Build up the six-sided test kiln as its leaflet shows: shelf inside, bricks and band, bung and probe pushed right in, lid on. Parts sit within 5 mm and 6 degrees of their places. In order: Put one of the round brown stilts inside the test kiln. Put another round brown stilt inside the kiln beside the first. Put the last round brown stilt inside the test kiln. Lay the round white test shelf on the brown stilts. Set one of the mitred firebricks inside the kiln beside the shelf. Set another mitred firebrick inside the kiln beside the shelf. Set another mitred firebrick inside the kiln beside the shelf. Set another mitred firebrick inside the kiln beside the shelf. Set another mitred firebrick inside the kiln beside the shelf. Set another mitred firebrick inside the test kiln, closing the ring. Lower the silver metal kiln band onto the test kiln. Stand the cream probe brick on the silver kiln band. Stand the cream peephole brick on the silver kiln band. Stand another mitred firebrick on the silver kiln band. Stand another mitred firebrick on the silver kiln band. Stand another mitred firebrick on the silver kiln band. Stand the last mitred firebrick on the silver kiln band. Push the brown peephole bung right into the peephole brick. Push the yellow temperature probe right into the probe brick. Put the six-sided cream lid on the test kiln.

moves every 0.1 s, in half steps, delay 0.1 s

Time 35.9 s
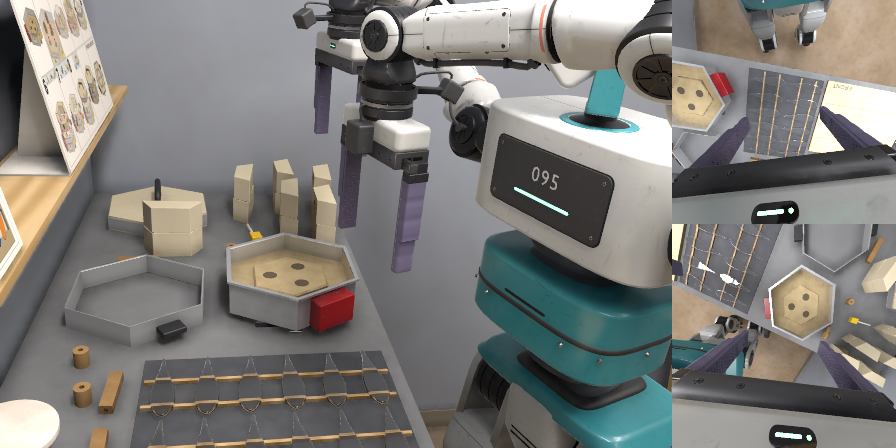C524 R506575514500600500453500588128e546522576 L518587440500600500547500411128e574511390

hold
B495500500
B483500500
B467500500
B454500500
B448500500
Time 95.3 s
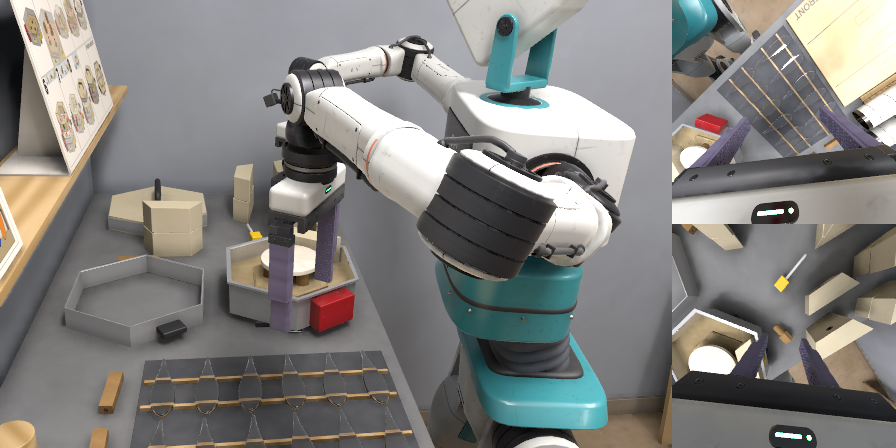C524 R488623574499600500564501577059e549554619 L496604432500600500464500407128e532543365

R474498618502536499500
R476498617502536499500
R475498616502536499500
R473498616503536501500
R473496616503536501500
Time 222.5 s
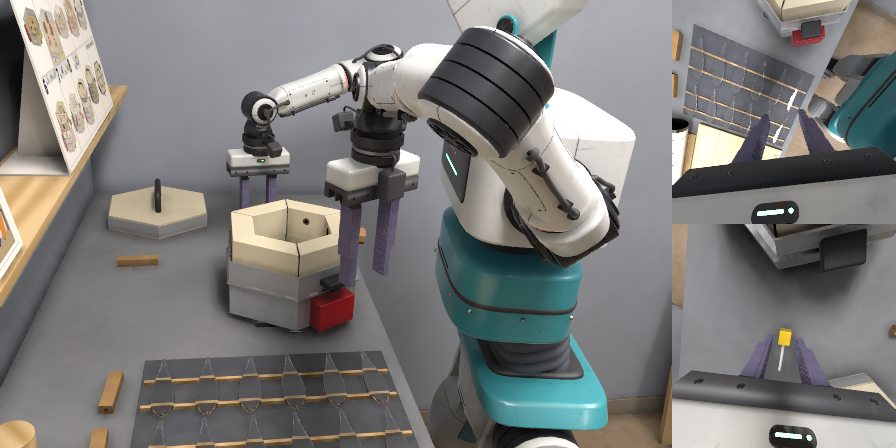C524 R465646579500600500406500465042e530558609 L517604451500600500577500564053e531523379

R498544501
R498536501
R500522500
R500510500
hold
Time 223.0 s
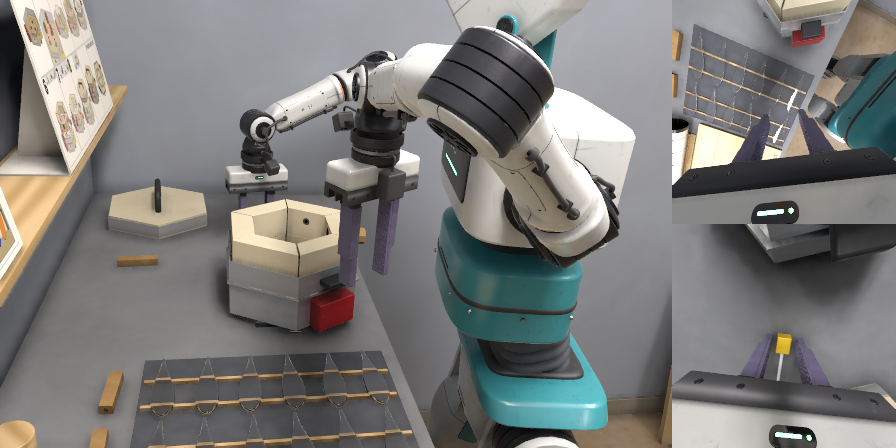C524 R464655579500600500406500466042e528561609 L517604451500600500577500564053e531523379

hold
R500500500500500500460
R500500500500500500460
R500500500500500500460
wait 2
R500500500500500500476
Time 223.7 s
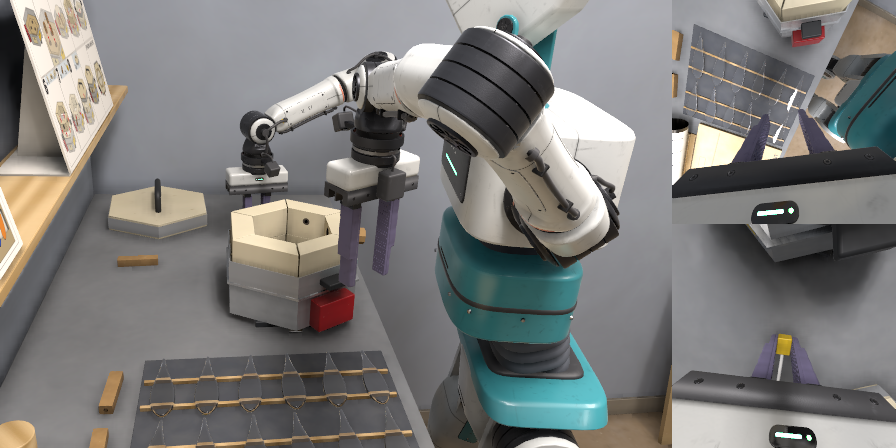C524 R464655579500600500406500466023e528561609 L517604451500600500577500564053e531523379

hold
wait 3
R500486500
R504472499500494500500
R516456496500476500500
R526446496500456500500
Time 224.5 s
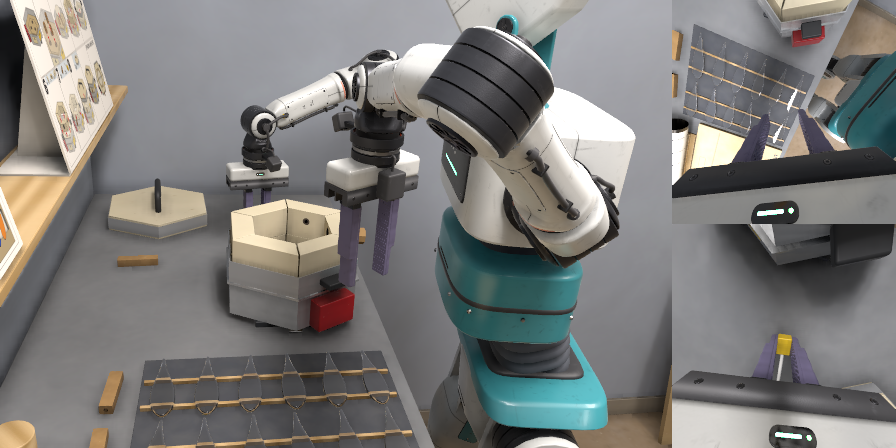C524 R466649578499600500409500458023e530559610 L517604451500600500577500564053e531523379

R538450493499436498500
R546460492499424498500e536488520
R549464489499418498500e535488518
R549466489499418498500e538494519
R550466491499418498500e537498517
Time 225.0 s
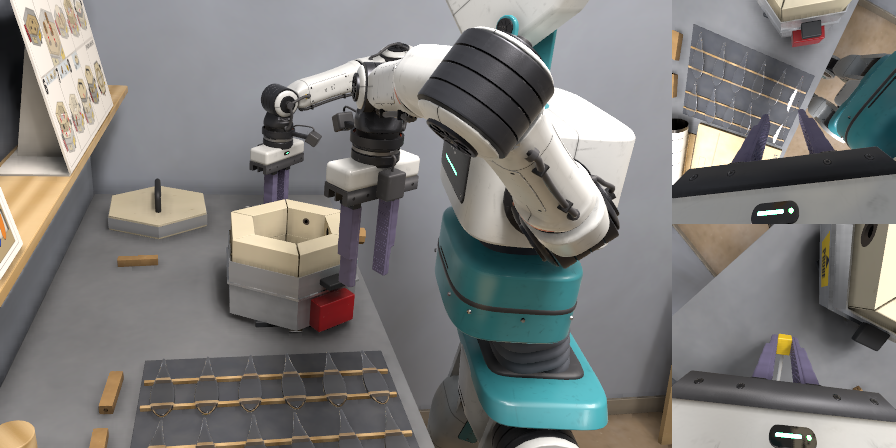C524 R478638576499600500458500409023e541556616 L517604451500600500577500564053e531523379

R550466491499418498500
R550466491499418498500
R549466489499416498500
R549466489499416498500
R548464490500418500500
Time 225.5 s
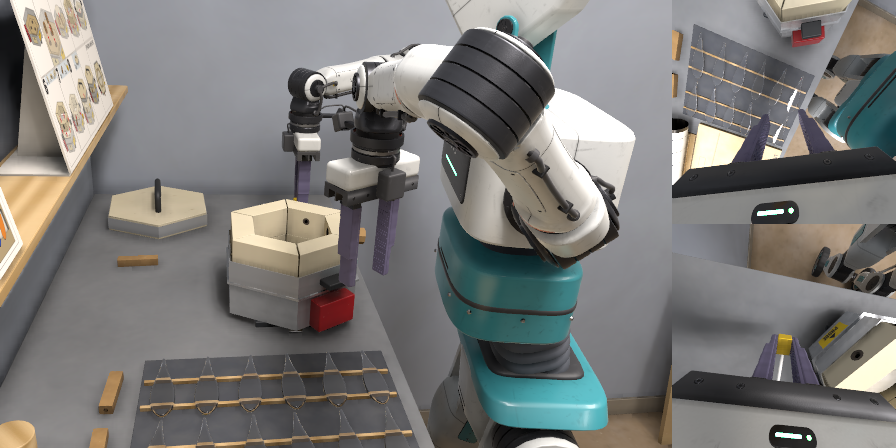C524 R492628573499600500536500407023e551558620 L517604451500600500577500564053e531523379

R548464491500418500500
R549468489499418498500
R547478488499420498500e523498504
R540490488499428498500e521498504
R526508490499454498500e510506503
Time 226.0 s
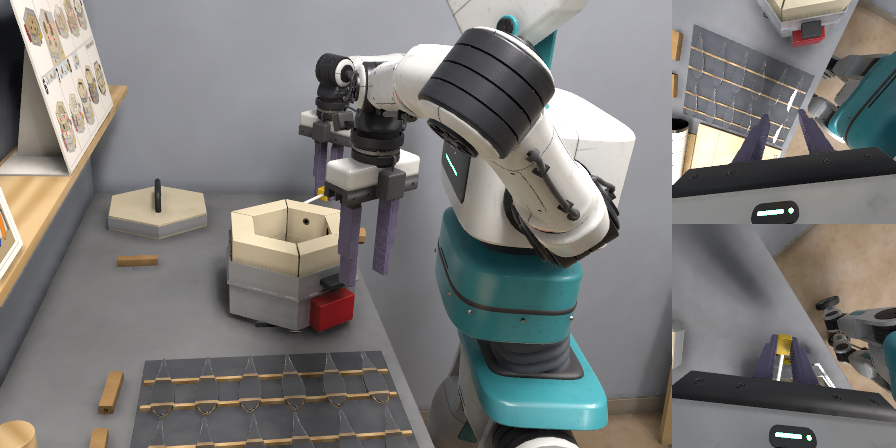C524 R504621570499600499590500457023e559559622 L517604451500600500577500564053e531523379

R510520492501480497500
R502516495
hold
R500500500499500503500
hold
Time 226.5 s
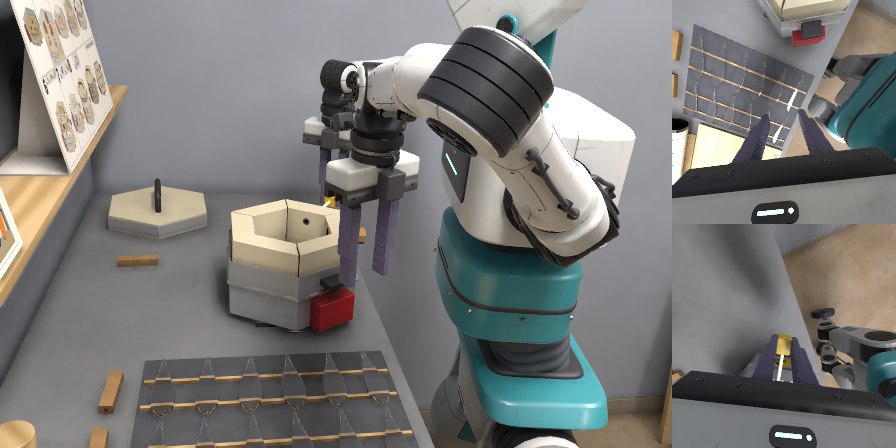C524 R506624569500600500594500465023e559560622 L517604451500600500577500564053e531522379

hold
R495500498500500500509
R493498494497500499500
R493498492
R494498491498498501500
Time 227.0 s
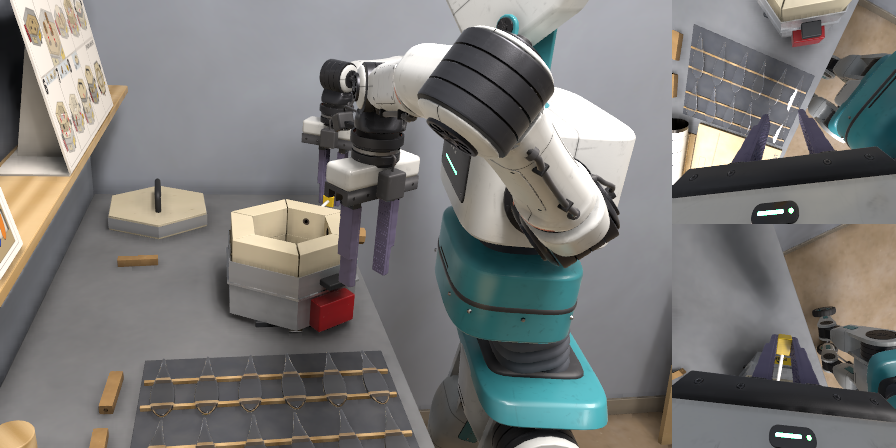C524 R505624568500600498594499465024e558560622 L517604451500600500577500564053e531522379

R496500489
R495500487
R496500489
R496500491
hold
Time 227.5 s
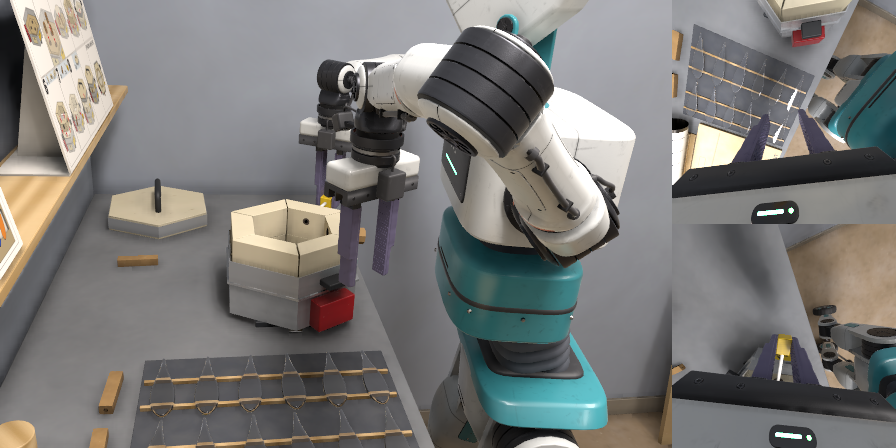C524 R503624565500600498594500466024e555558621 L517604451500600500577500564053e531522379

R499498498
hold
hold
hold
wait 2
R500498500
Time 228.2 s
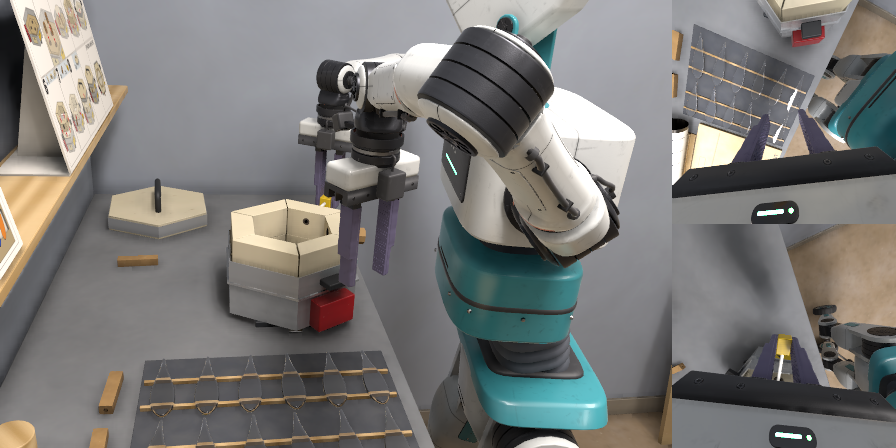C524 R503624565500600498594500466024e555558621 L517604451500600500577500564053e531522379

hold
hold
hold
R496498491
R494500481
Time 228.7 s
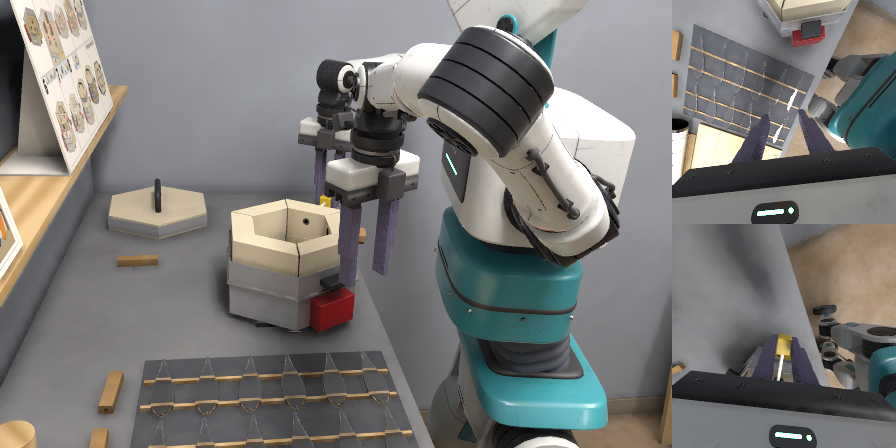C524 R503623564500600498594500466024e554558621 L517604452500600500577500564053e531522379

R491500473
R488500470
R487498468
R487498468
R489498468
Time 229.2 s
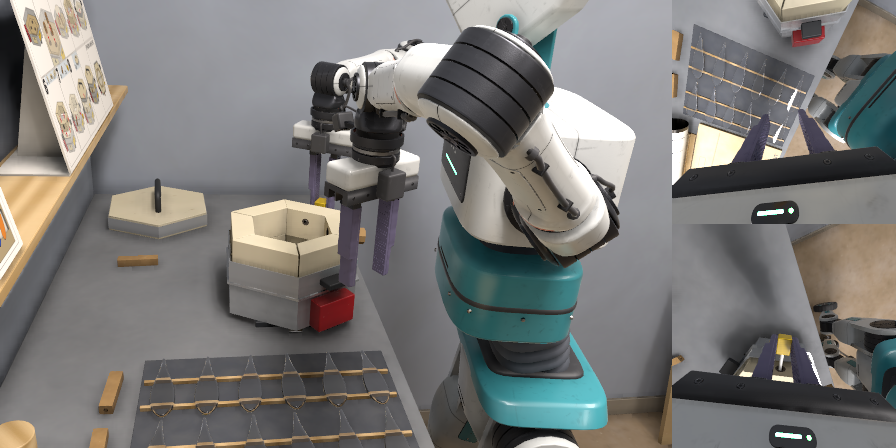C524 R500623556500600499594500466024e545554617 L517604451500600500577500564053e531522379

R490498470
R490498474e477486486
R492498480e481484486
R494498485
R496500491
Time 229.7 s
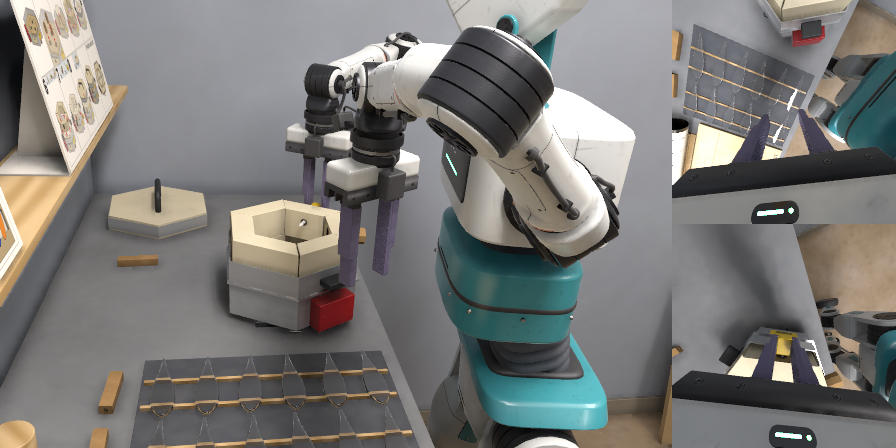C524 R498623550500600498594500466024e539550614 L517604451500600500577500564053e531522379

hold
R499498498
hold
hold
hold
hold
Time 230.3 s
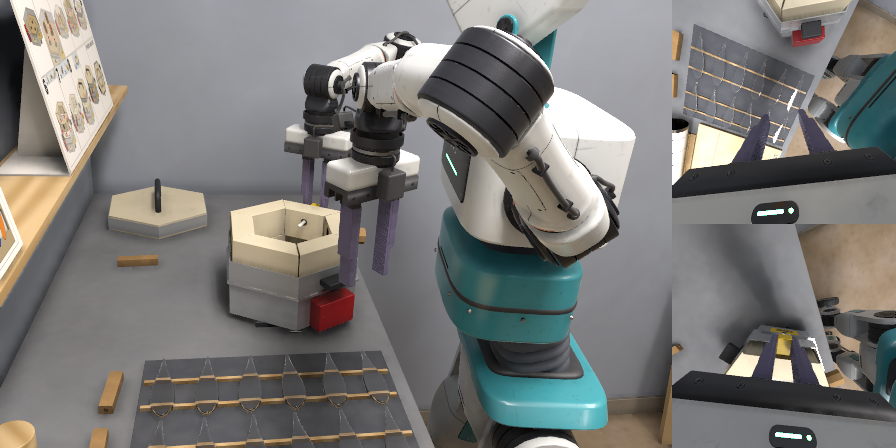C524 R498623549500600498594500466024e539550613 L517604451500600500577500564053e531522379

hold
hold
hold
hold
hold
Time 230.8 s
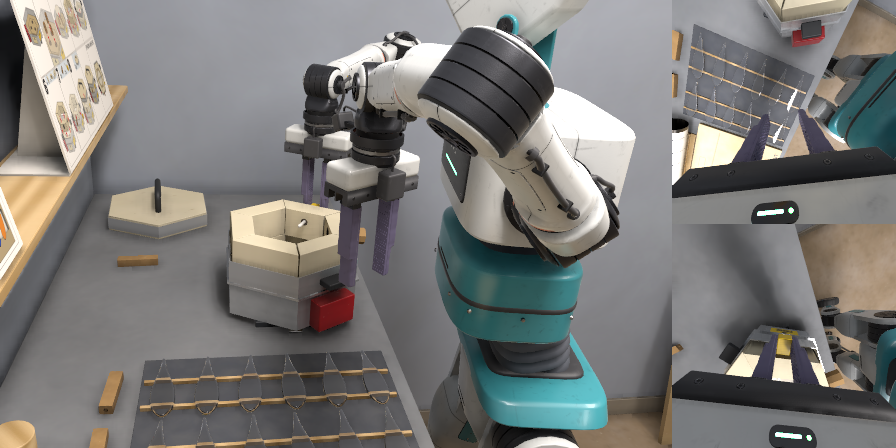C524 R498623549500600498594500466024e539550613 L517604451500600500577500564053e531522379

hold
hold
hold
hold
hold
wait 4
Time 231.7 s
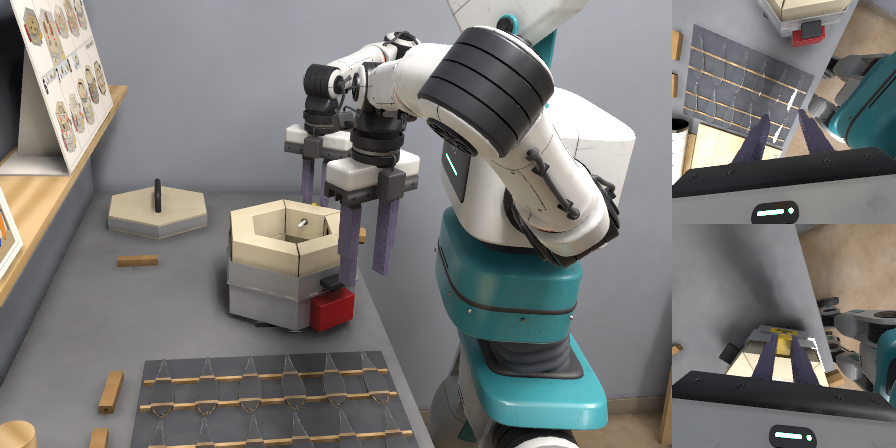C524 R498623549500600498594500466024e539550613 L517604451500600500577500564053e531522379

hold
hold
R500500500500500500515
hold
hold
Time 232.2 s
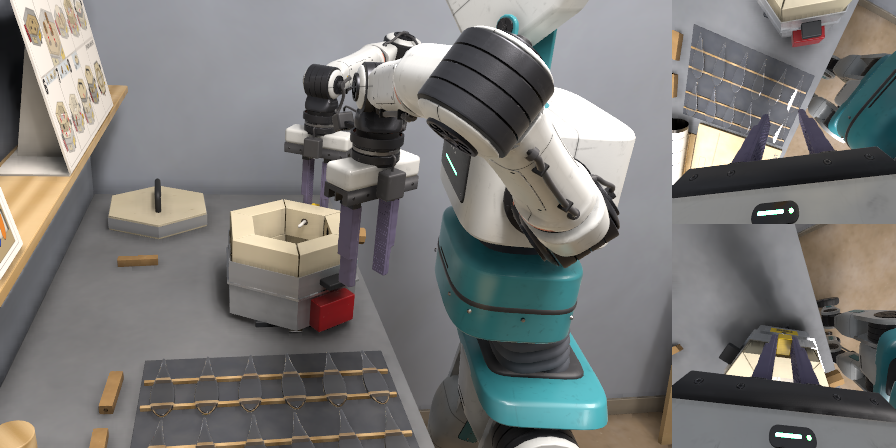C524 R498623549500600498594500466034e539550613 L517604451500600500577500564053e531522379

hold
hold
R500492500
R502478499
R501456497500504500500
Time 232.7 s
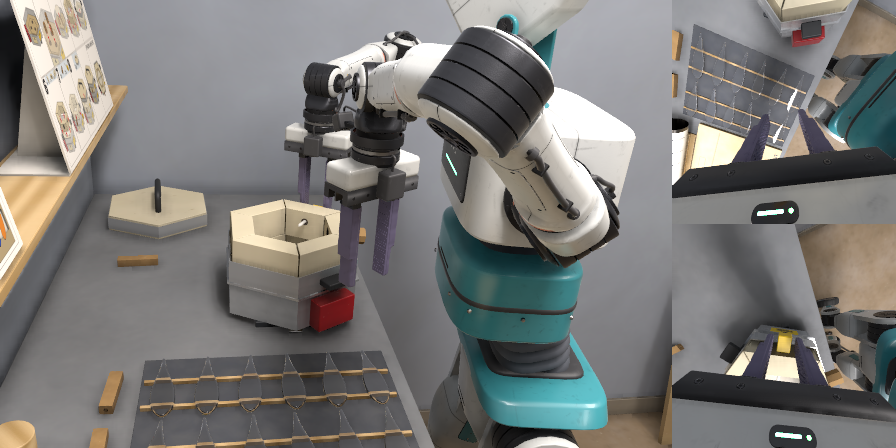C524 R498621549500600498594500466039e539550613 L517604451500600500577500564053e531522379

R500436496500512500500
R501432493500532500500
R504440488501556497509
R506460483501570497500e491470484
R505480481501576497500e494470485
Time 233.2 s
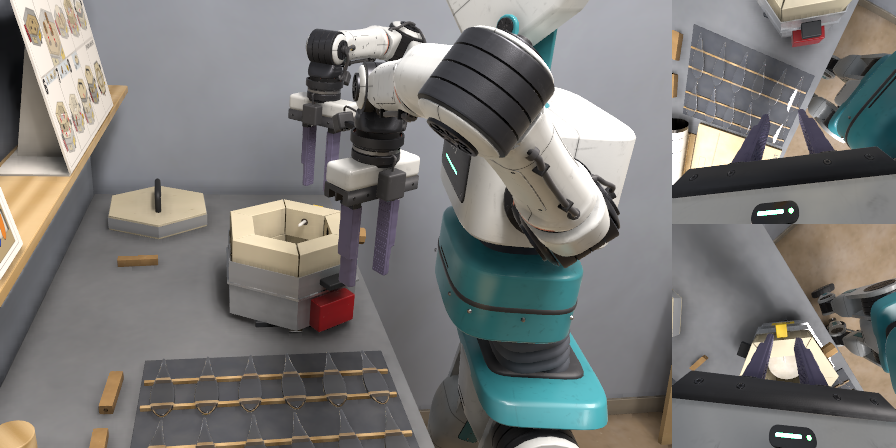C524 R498606547500600499574499433042e539543611 L517604451500600500577500564053e531523379

R505494481502578499500e492476486
R505502481500580500500e493482488
R505508481500578500500e493484488
R506510483502578499500e490484487
R505510481500578500500e490486487
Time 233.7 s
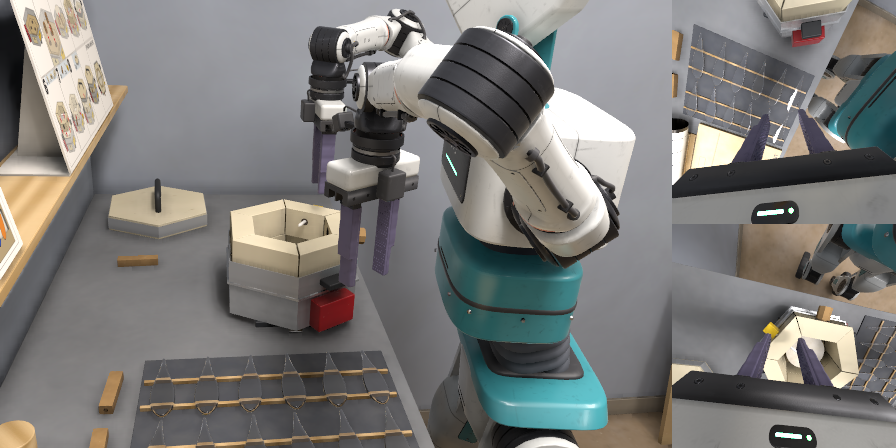C524 R500606541500600500508500400048e536537607 L517604451500600500577500564053e531523379

R505512481500576500500e493484488
R506518487500556500500
R501522493500530500500
R501516497500512500500
hold
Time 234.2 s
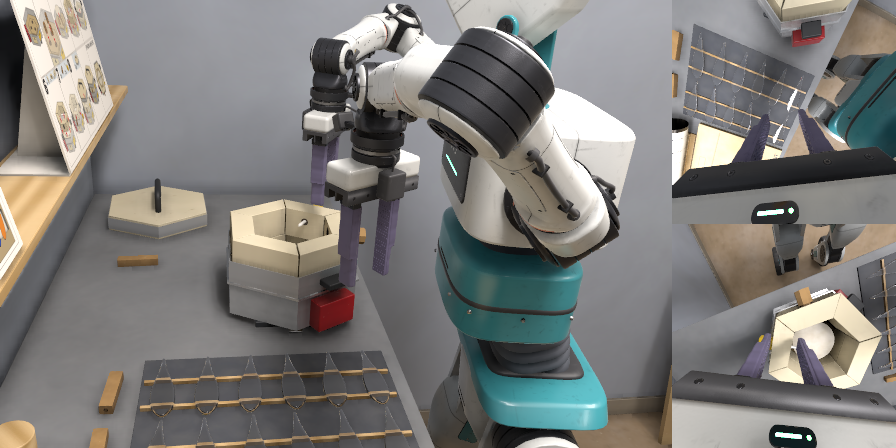C524 R501610538500600500466500406048e534536605 L517604451500600500577500564053e531523379

hold
R501512502
R501526502
R501538502
R498544501
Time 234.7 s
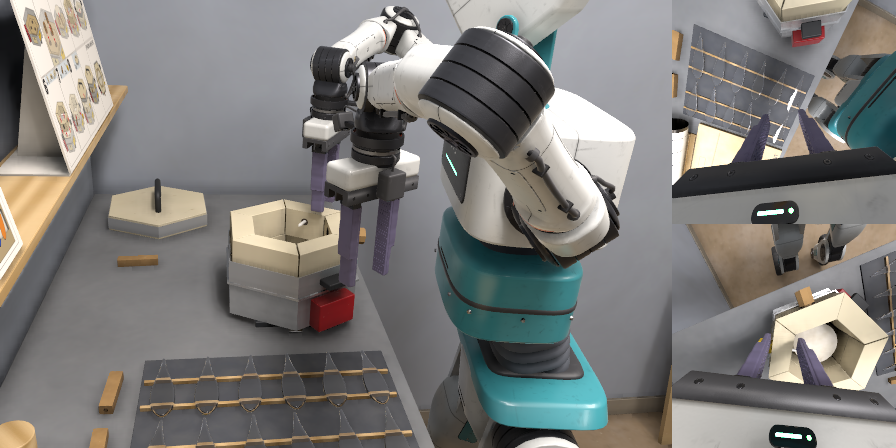C524 R501616539500600500466500406048e534538606 L517604451500600500577500564053e531523379

R500538500
R500526500
R500512500
hold
hold
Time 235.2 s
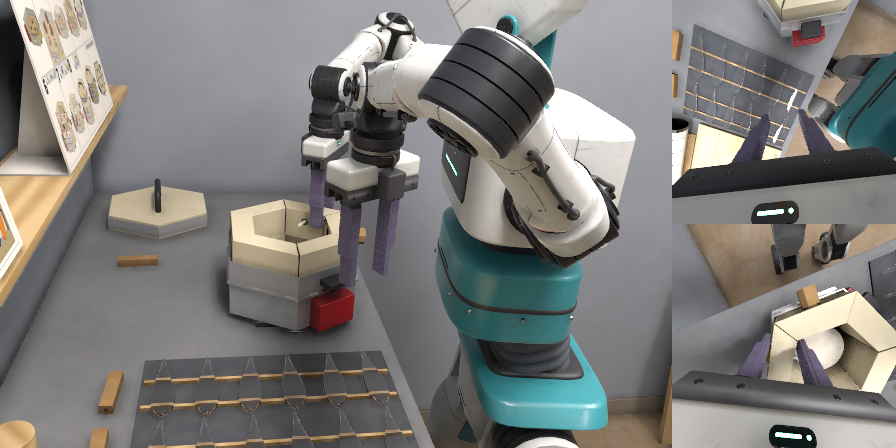C524 R501622539500600500466500406048e532540606 L517604451500600500577500564053e531523379

R500500500500502500460
R500500500500502500460
R500500500500500500460
hold
R500500500500500500460
hold
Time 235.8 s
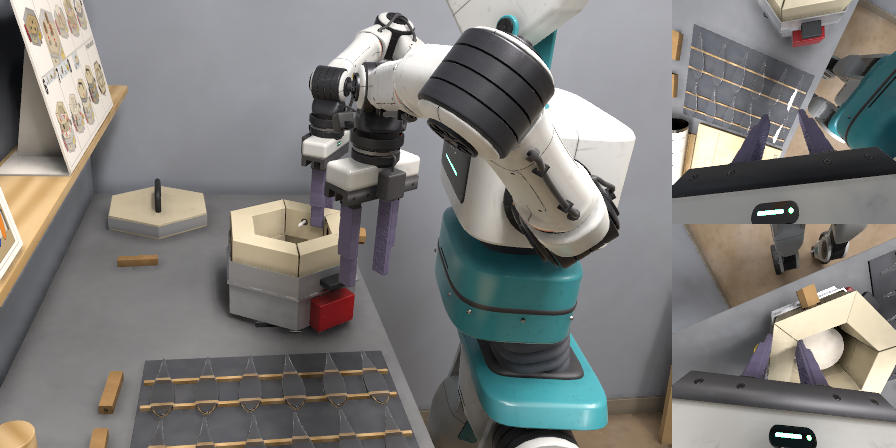C524 R501622539500600500465500406040e532540606 L517604451500600500577500564053e531523379

hold
hold
hold
hold
R503496501499500498500
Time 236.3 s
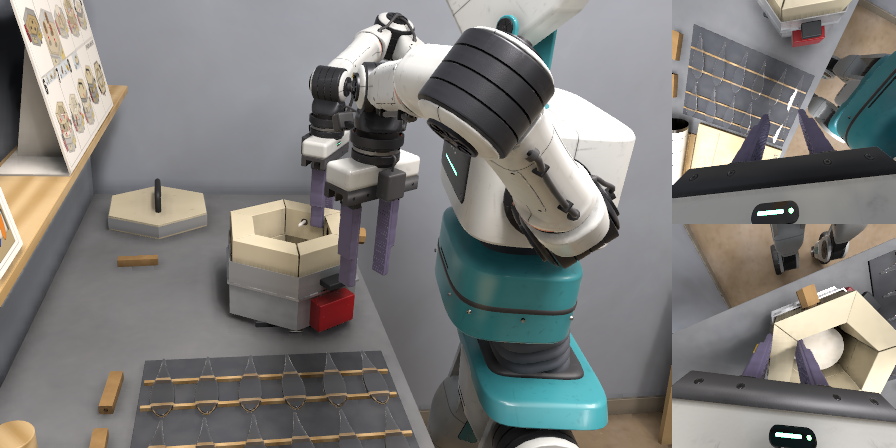C524 R501622539500600500465500406040e532540606 L517604451500600500577500564053e531523379

R503494501
R503498501
R502504499500502500500
R502504499
R500502500499500498500
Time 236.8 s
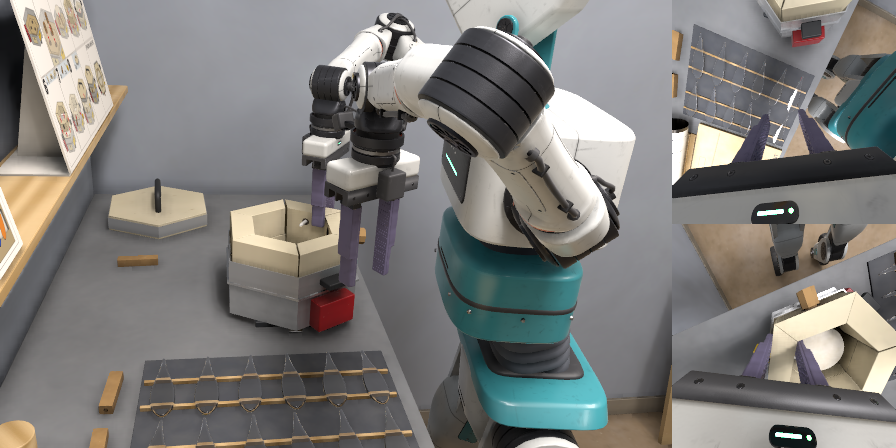C524 R502622539500600500465500406040e532540606 L517604451500600500577500564053e531523379

hold
hold
R502502499499500498510
R502502499499500498508
hold
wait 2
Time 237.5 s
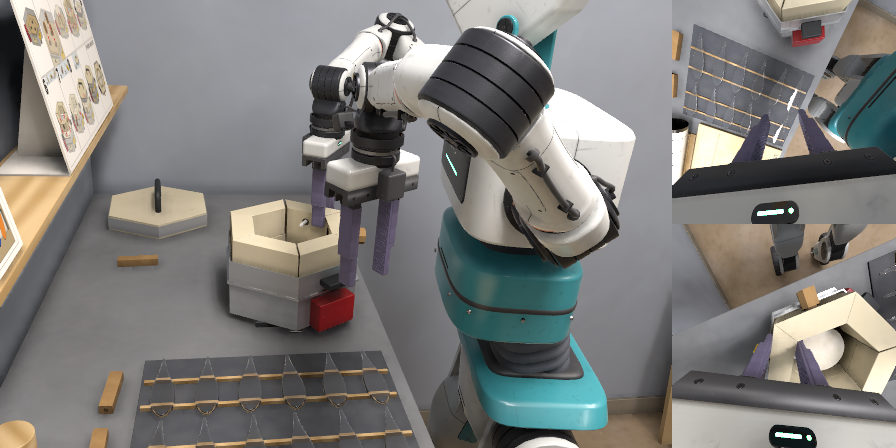C524 R502622539501600500465500406050e532540606 L517604451500600500577500564053e531523379

hold
R498498501
R498488501
R498474501500498500500
R491454499501488502500e507480495
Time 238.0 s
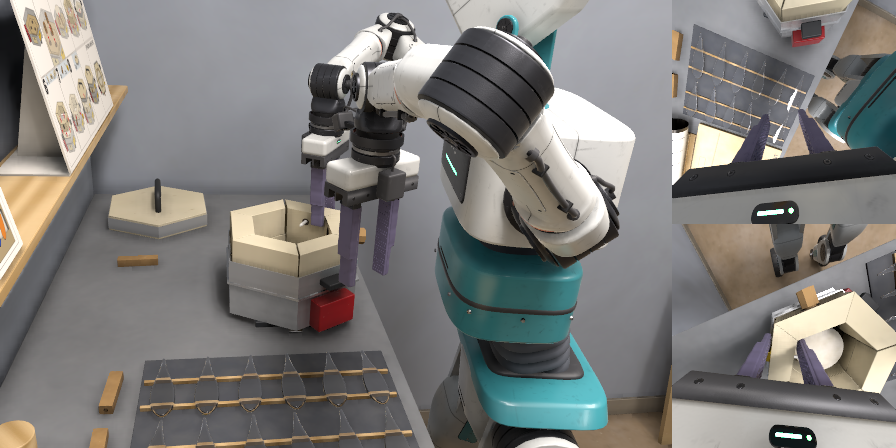C524 R502619539501600499465500406048e533540606 L517604451500600500577500564053e531523379

R476442499501476502511e503476490
R452456498500452500500e486486482
R434478496500432500500e469500476
R425496496500422500500e462508474
R423504496500420500500e461510473
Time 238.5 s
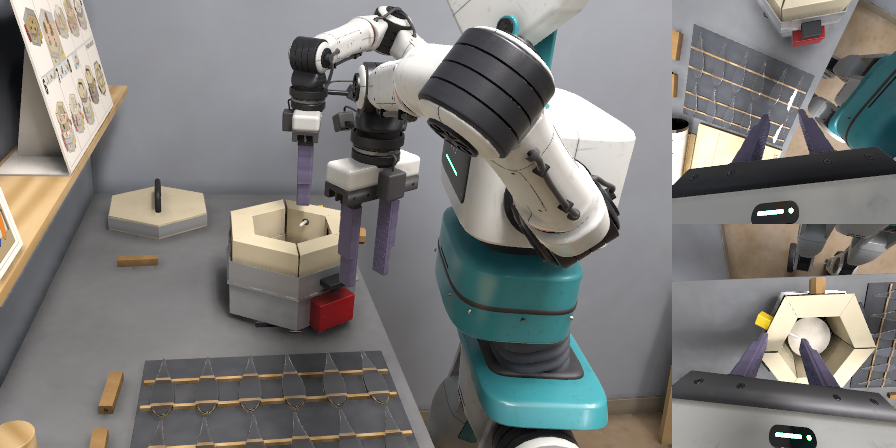C524 R488610538501600500514500401059e528537601 L517604451500600500577500564053e531522379

R428506497499424503500
R434506496499432503500
R452504498501450502500
R471502499501468502500
R487500499
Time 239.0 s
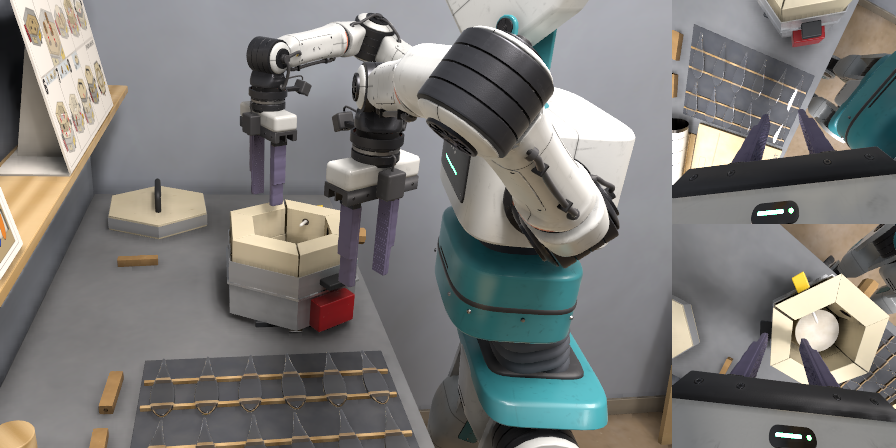C524 R473611537501600500563500423059e520540595 L517604451500600500577500564053e531522379

R496500500499496503500
hold
R501500502500500500500
hold
R500502500
R500512500500502500500
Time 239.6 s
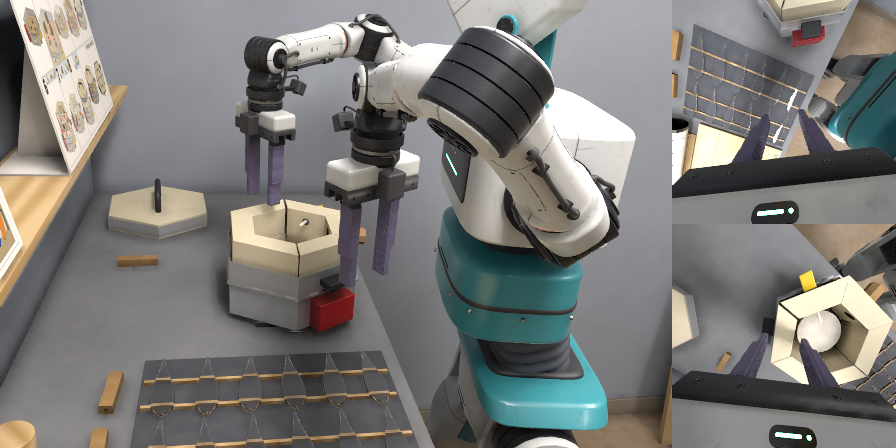C524 R472611537500600500565500424059e520541595 L517604451500600500577500564053e531523379

R501524502
R501538502
R501544502
R500536500
R500524500
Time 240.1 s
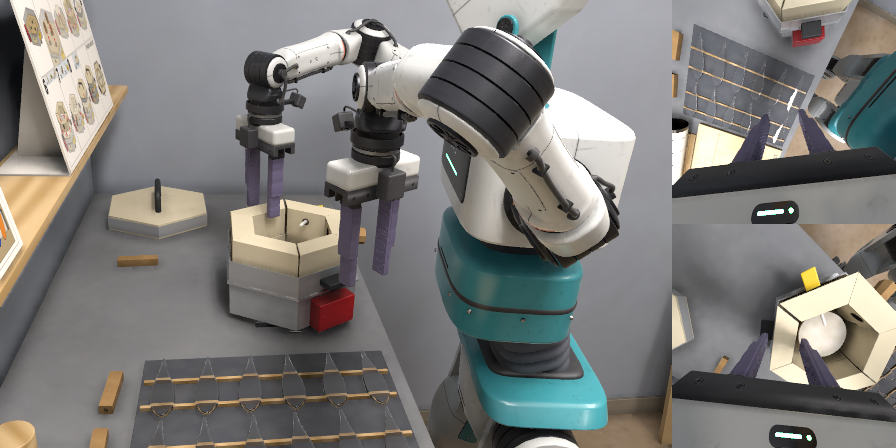C524 R472620538500600500564500423059e519544596 L517604451500600500577500564053e531523379

R500512500
hold
hold
R500500500500500500460
R500500500500500500460
R500500500500500500460
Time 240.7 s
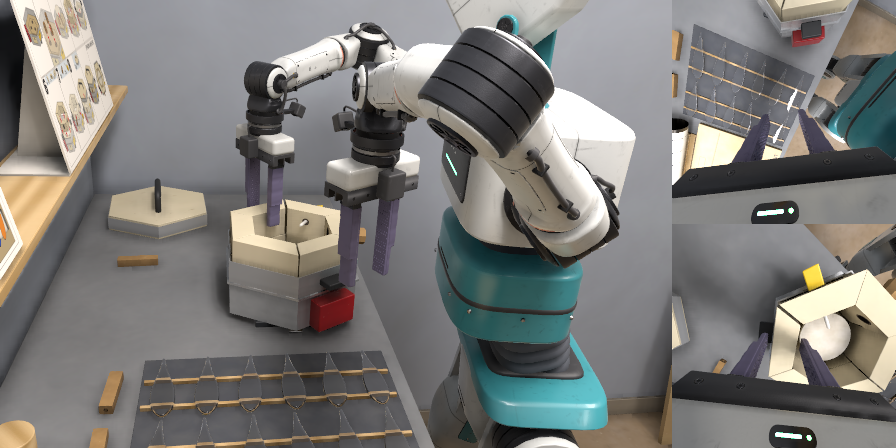C524 R472622538500600500564500423059e519545596 L517604451500600500577500564053e531523379

R500500500500500500460
R500500500500500500460
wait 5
R500496500
R500494500
R504494499499500503500
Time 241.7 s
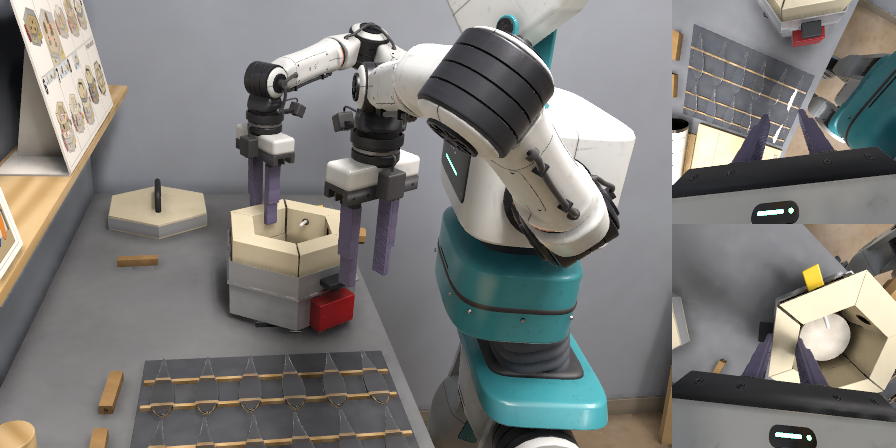C524 R472621538500600500564500423040e519545596 L517604451500600500577500564053e531523379

R506498498497500503500
R504502499e506494504
R502504499
hold
hold
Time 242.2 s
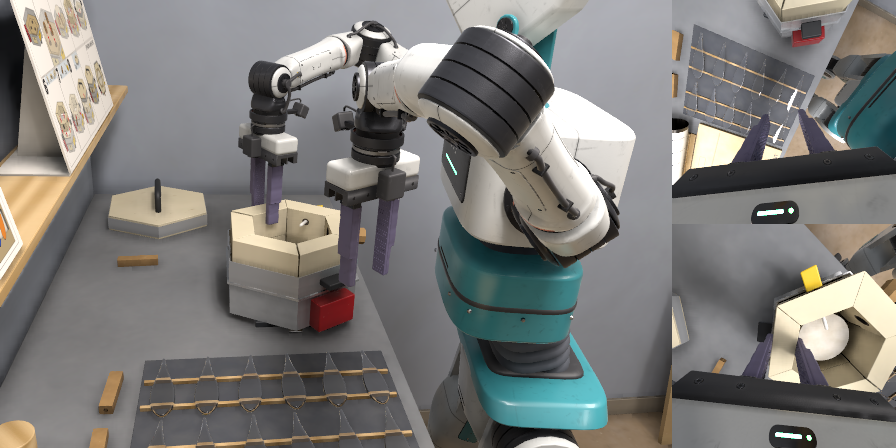C524 R473622537499600499564500423040e520544597 L517604451500600500577500564053e531522379

R500502500
hold
R500502500498500501510
R500502500498500501508
hold
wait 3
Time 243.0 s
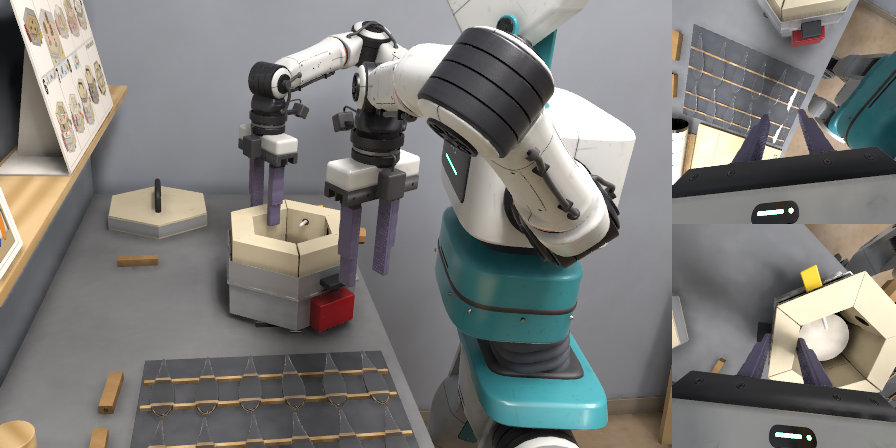C524 R473622537499600499564500423048e520544597 L517604451500600500577500564053e531523379

R500498500
R500490500
R500476500
R503456503500498500500
R513440506500492500485
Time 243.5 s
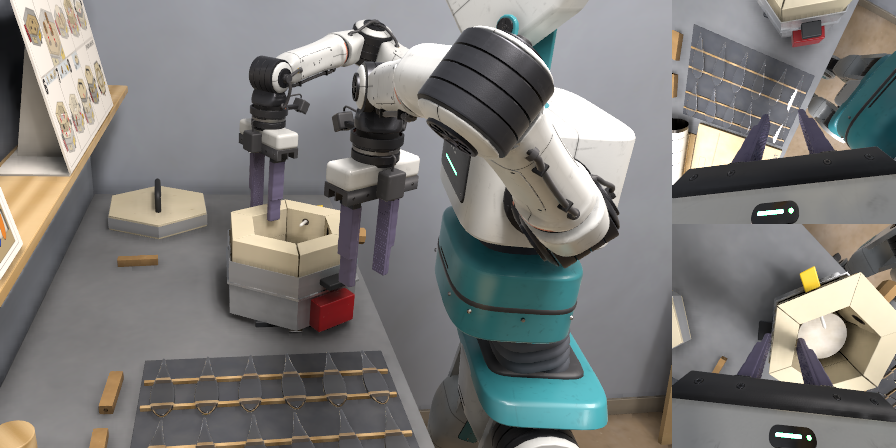C524 R473617538499600498565500424048e521543597 L517604451500600500577500564053e531522379

R540440518500478500500
R567450533498462501500
R584474542496452501500
R589498544496448501500
R574520535496456501500
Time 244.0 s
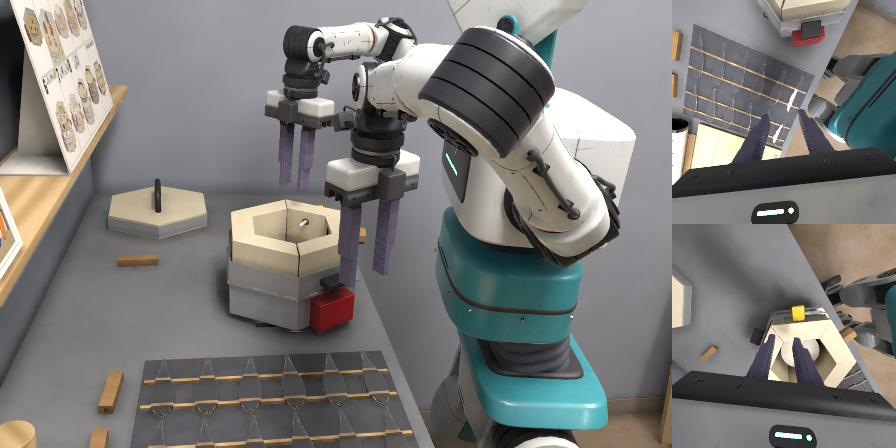C524 R491607546497600495587501451033e537545611 L517604451500600500577500564053e531523379

R554532526497468499500
R529532514499482498500e526516517
R511526506
R503514501
hold
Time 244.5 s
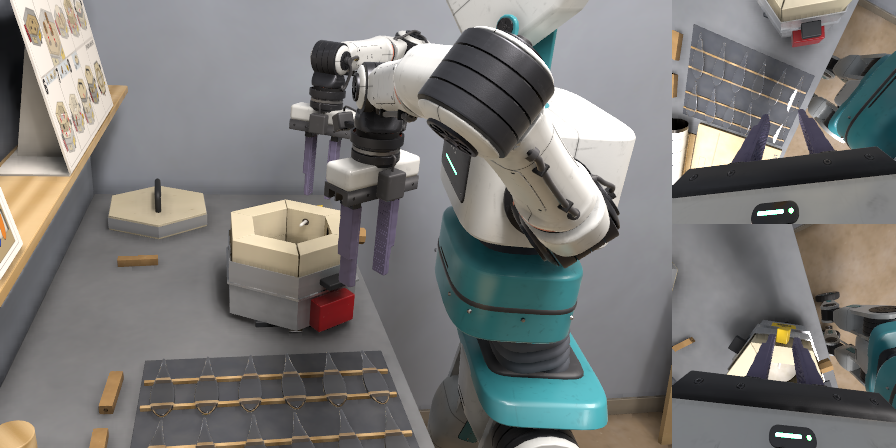C524 R499613550497600493594500465033e544550616 L517604451500600500577500564053e531523379

hold
R500500500500500500510
hold
hold
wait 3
R500502500
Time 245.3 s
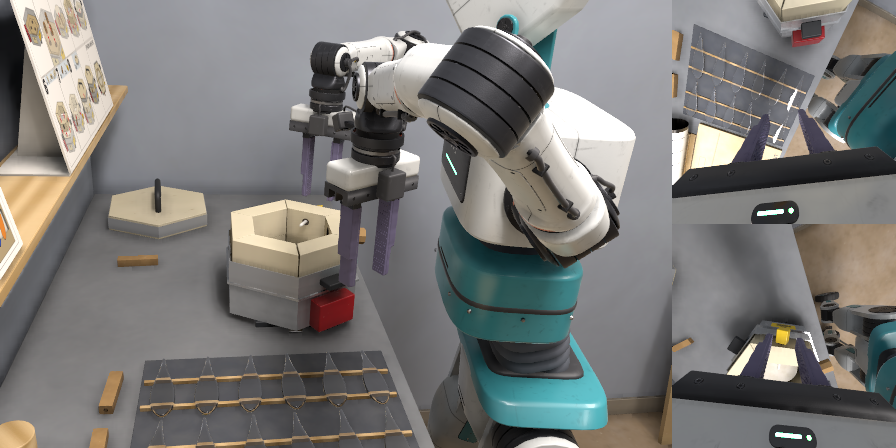C524 R499613550497600494594500465043e544550616 L517604451500600500577500564053e531522379

R500512500
R498524501
R498538501
R497546499
R499538498
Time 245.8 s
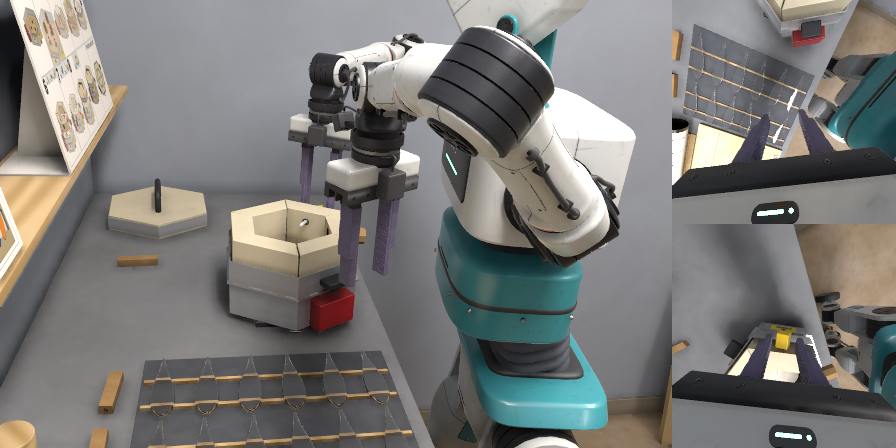C524 R498621550498600494594500465043e543552616 L517604451500600500577500564053e531522379

R499524498
R499512498500500500500
hold
hold
R500498500500500500497
R501498502500500500496
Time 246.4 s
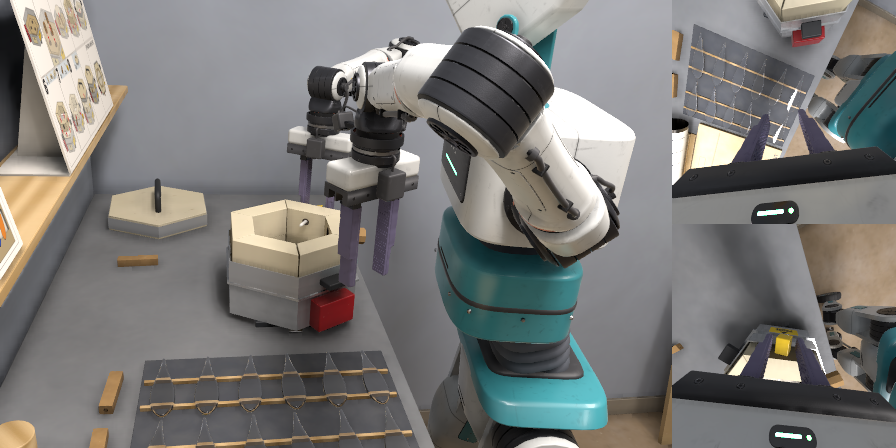C524 R498625550498600494594500465043e542553616 L517604451500600500577500564053e531522379

hold
R500500500500500500497
hold
R500500500500500500497
hold
